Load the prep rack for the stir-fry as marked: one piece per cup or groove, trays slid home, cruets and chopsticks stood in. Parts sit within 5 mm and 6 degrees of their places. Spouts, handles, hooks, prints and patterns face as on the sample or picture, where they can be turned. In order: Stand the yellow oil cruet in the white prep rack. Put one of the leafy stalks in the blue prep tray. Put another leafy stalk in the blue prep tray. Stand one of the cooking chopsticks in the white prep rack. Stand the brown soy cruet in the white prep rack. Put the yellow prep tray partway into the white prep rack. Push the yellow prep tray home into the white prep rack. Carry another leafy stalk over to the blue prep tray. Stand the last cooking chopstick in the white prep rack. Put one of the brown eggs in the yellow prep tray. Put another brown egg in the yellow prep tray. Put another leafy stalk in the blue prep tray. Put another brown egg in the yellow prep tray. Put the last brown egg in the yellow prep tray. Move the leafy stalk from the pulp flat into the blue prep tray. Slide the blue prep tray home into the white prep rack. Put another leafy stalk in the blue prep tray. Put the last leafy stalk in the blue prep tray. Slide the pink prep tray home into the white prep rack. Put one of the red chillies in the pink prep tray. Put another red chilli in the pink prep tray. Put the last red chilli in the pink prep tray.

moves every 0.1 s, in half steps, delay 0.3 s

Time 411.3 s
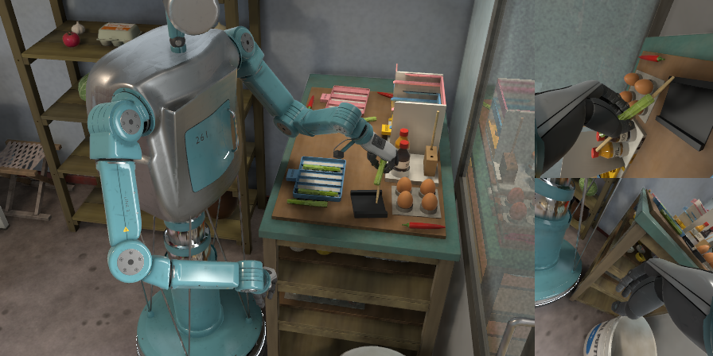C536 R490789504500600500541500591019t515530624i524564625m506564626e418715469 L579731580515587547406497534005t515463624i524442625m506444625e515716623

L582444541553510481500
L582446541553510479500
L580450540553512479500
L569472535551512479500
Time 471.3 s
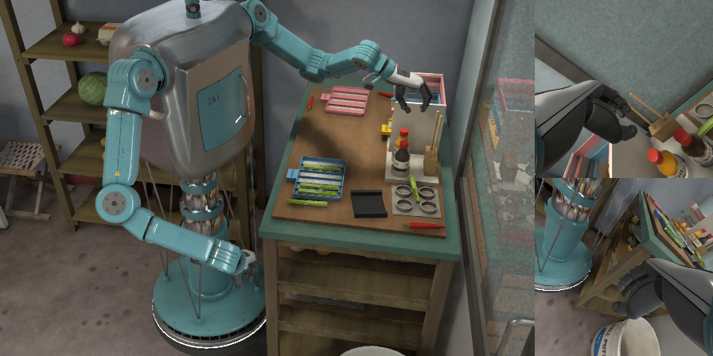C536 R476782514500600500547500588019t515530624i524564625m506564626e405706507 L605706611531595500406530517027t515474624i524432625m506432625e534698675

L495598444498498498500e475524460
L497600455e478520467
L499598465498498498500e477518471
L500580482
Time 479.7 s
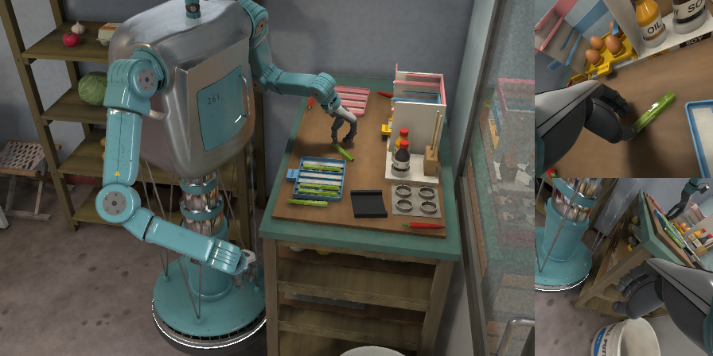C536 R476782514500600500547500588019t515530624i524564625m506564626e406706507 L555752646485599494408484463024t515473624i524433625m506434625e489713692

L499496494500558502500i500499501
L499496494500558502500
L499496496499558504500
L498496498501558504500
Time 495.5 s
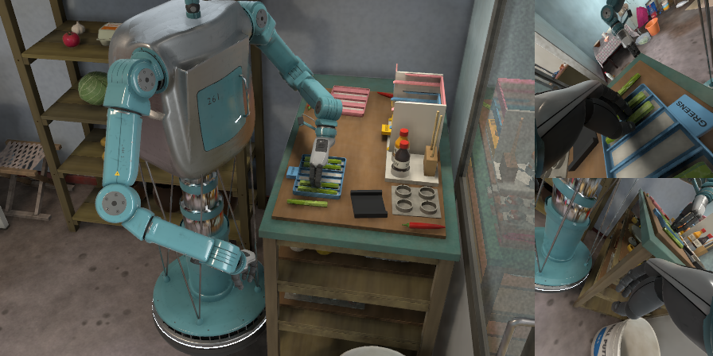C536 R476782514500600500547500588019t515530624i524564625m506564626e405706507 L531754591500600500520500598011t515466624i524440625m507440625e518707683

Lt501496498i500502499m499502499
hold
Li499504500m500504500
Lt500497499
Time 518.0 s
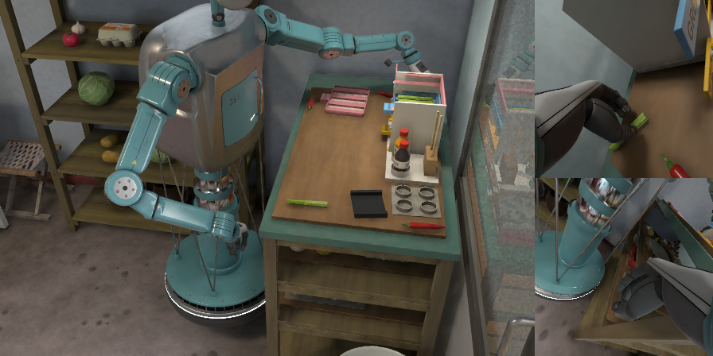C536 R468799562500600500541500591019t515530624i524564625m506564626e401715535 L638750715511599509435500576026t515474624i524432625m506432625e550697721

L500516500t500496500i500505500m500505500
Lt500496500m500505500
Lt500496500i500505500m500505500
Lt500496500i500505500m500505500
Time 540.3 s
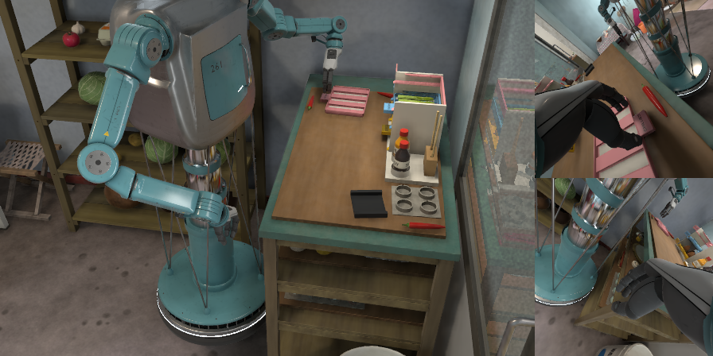C536 R464766541500600500541500591019t515530624i524564625m506564626e395683517 L550746732500600499519501598060t515491625i524416626m507415625e499680725

hold
L500500500500500500500
hold
hold
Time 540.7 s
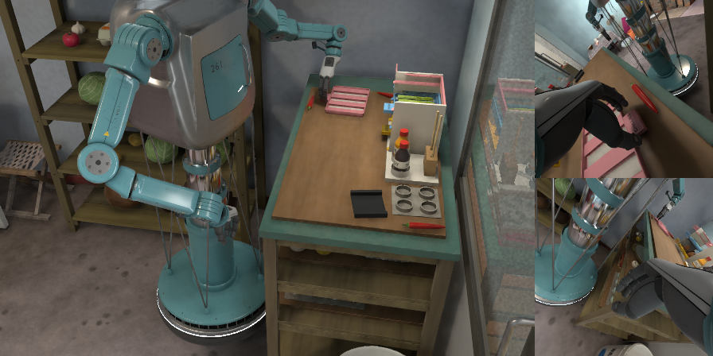C536 R464766541500600500541500591019t515530624i524564625m506564626e395683517 L549751732501600500527500596060t515491625i524416626m507415625e502681724

L500510500
L499520502502498501500
L499524502
L500520500500500500500
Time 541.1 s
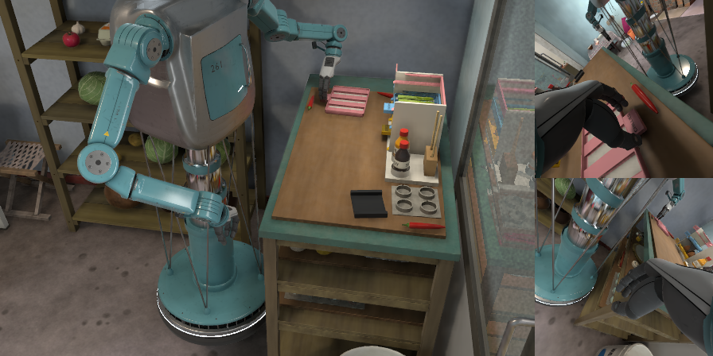C536 R464766541500600500541500591019t515530624i524564625m506564626e395683517 L549751732500600500526500596060t515491625i524416626m507415625e502681724

L500510500
L500504500
hold
Lt501498500i500502500m500503500
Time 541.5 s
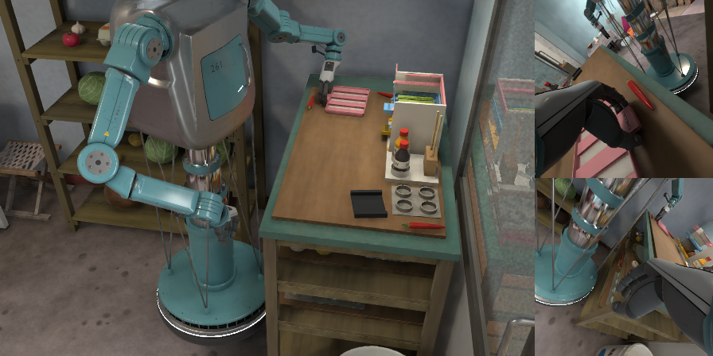C536 R464766541500600500541500591019t515530624i524564625m506564626e395683517 L549756732500600500526500597060t515491625i524416626m507415625e504681722

Lt501496500i500504500m500505500
Li500504500m500505500
Lt500496500i500505500m500505500
Lt500496500i500505500m500505500
Lt500496500i500505500m500505500
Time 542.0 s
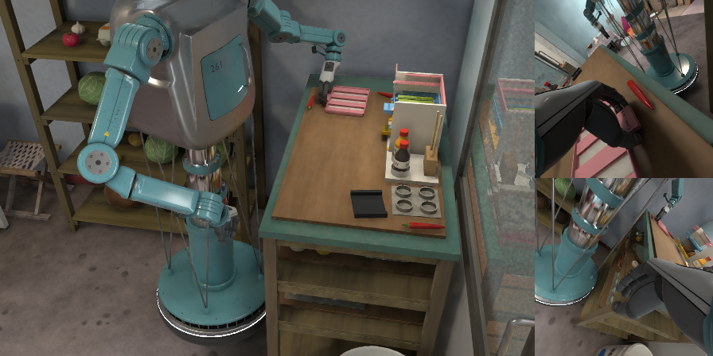C536 R464766541500600500541500591019t515530624i524564625m506564626e395683517 L549756732500600500526500597055t515488625i524418626m506419625e505681722

Lt500496500i500505500m500505500
Lt500501500i500506500m500500499
Lt500493499i500503499m500503499
Lt501477495i499509498m500510497
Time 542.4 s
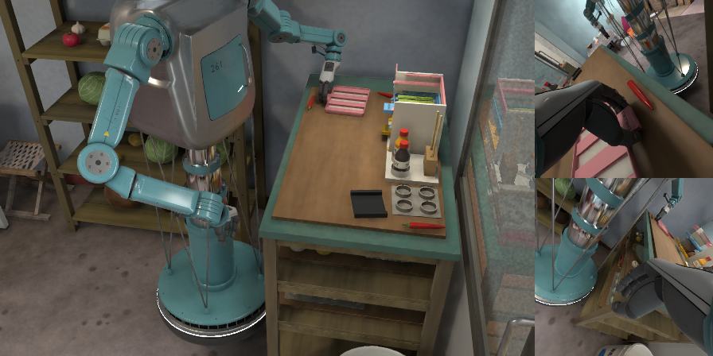C536 R464766541500600500541500591019t515530624i524564625m506564626e395683517 L549756732500600500526500597047t515485625i524423626m506424626e504681722

Lt503463489i498515496m499517495
Lt504461488i498519496m499518494
Lt504461487i498521495m499520493
hold
hold
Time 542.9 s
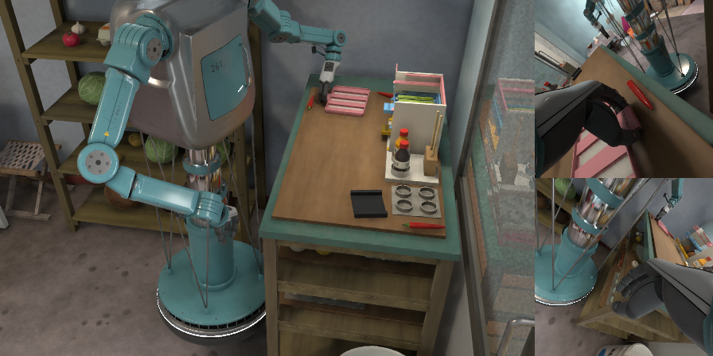C536 R464766541500600500541500591019t515530624i524564625m506564626e395683517 L549756732500600500526500597043t515483624i524425625m506425625e504681722

hold
L500484500
L500470500
L499462502
L503458503
L516452496
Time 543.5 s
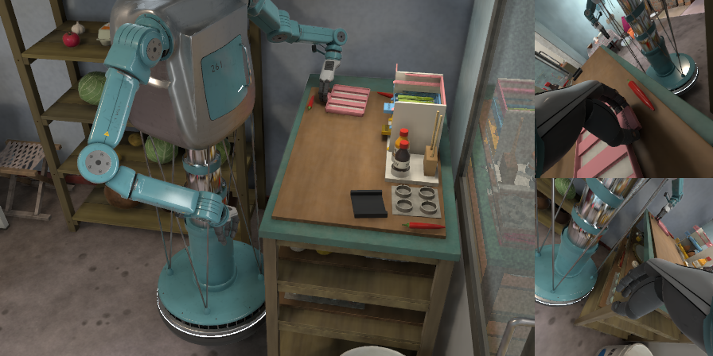C536 R464766541500600500541500591019t515530624i524564625m506564626e395683517 L549754732500600500526500597042t516482624i524425625m506425625e504681722

L528446481499498498500e497488512
L531438454499498496500e487484519
L527434431499498496500e478486519
L522432419499498496500e479488517
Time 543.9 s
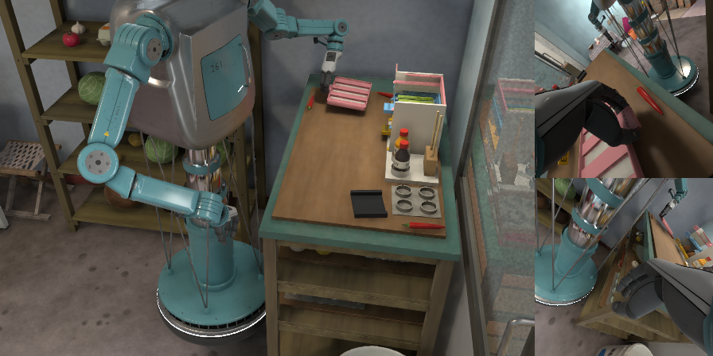C536 R464766541500600500541500591019t515530624i524564625m506564626e395683517 L551744731500600500525500597042t516482624i524425625m506425625e501680725

L519434414497498495500e486490515
L512438410497498497500e488498505
L504440408497496497500e491508495
L494444405497496495500e490514491
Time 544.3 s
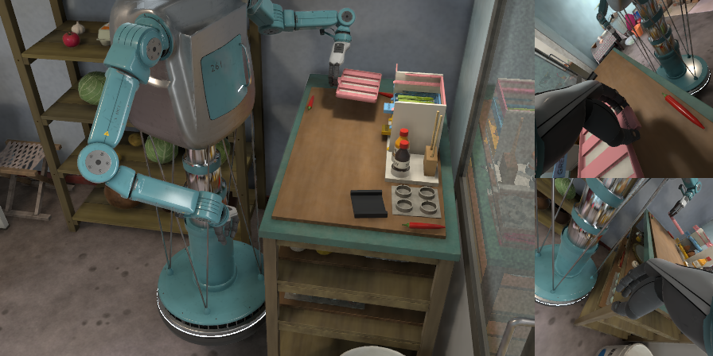C536 R464766542500600500541500591019t515530624i524564625m506564626e395683517 L557730717503600501524499597042t516482624i524425625m506425625e497677729

L487450403497498495500e490514491
L481456402497498495500
L481464402497498495500
L484474405497498495500
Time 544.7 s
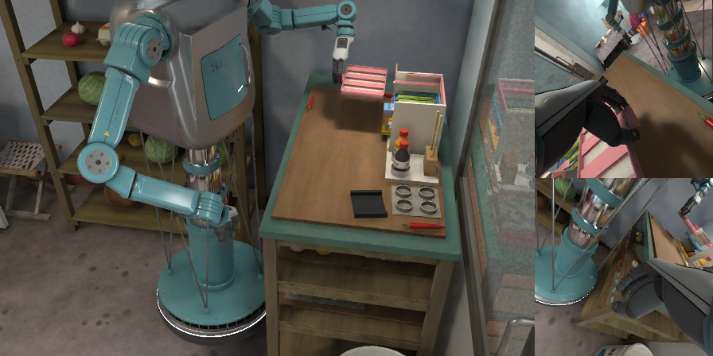C536 R464766541500600500541500591019t515530624i524564625m506564626e395683517 L557718696505600500522499598042t516482624i524425625m506425625e495677729

L492486413497498497500
L505498441497498497500
L516504471
L513504489
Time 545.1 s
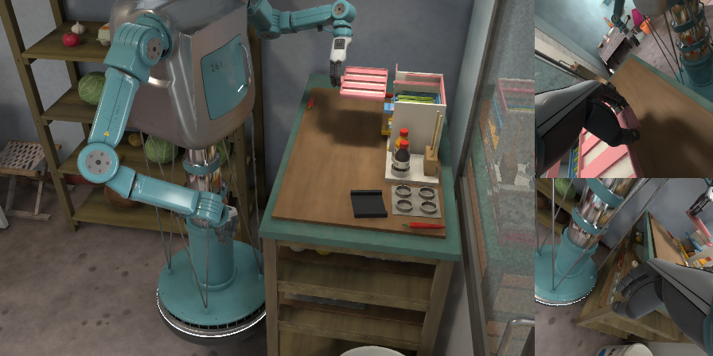C536 R464766541500600500541500591019t515530624i524564625m506564626e395683517 L553711676508600500521499598042t516482624i524425625m506425625e495680726

hold
hold
hold
L516500496498500499500
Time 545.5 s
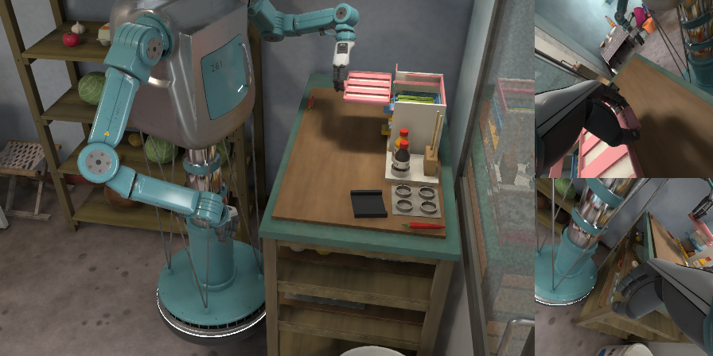C536 R464766542500600500541500591019t515530624i524564625m506564626e395683517 L556712669509600499520499598042t516482624i524425625m506425625e499681724

L533500492
L541502493
L539504492
L539504492
L541502493
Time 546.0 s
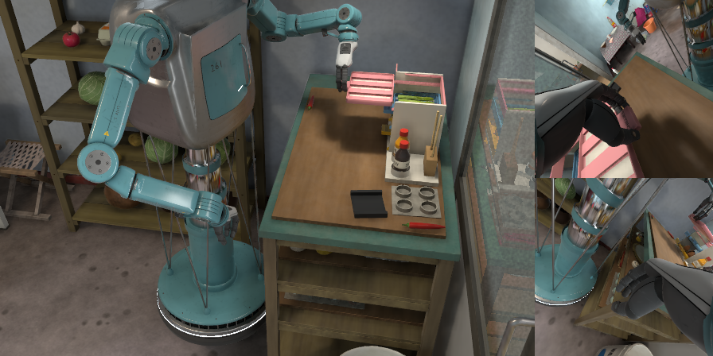C536 R464766541500600500541500591019t515530624i524564625m506564626e395683517 L559712669509600498520500598042t516482624i524425625m506425625e502681723

L546502492
L548500490
L549498488
L549498488
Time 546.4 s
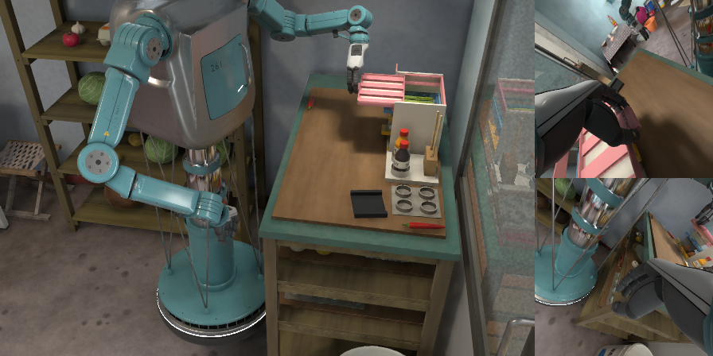C536 R464766541500600500541500591019t515530624i524564625m506564626e395683517 L568713667509600498520500598042t516482624i524425625m506425625e510680720

L550500491
L550500491
L548498490
L546498490
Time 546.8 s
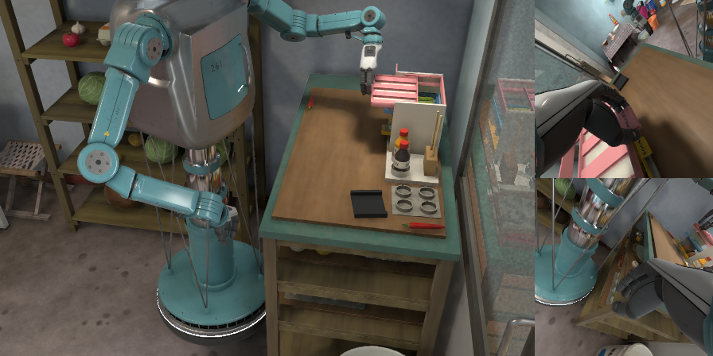C536 R464766541500600500541500591019t515530624i524564625m506564626e395683517 L578713665509600498520500598042t516482624i524425625m506425625e519678715

L544498491
L538500491
L529500493
L518500496
